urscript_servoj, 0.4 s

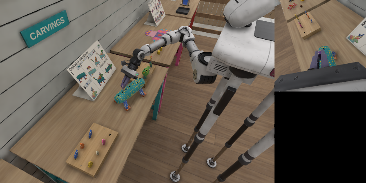R joints 56 100 -94 122 -68 40 -21, 674 188 202, 12 67 -73, 98 -18 -1, 7. Torso joints 672. Base. Camera 217 802 933, 34 -60 -72, -86 -51 2
servoj([0.9717, 1.7533, -1.6374, 2.1375, -1.1932, 0.6957, -0.3687])
rq_move(239)
set_torso([0.672])
set_base([0.000, 0.000, 0.0000])

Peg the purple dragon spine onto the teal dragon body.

servoj([0.9747, 1.7415, -1.6572, 2.1351, -1.2055, 0.6880, -0.3799])
rq_move(254)
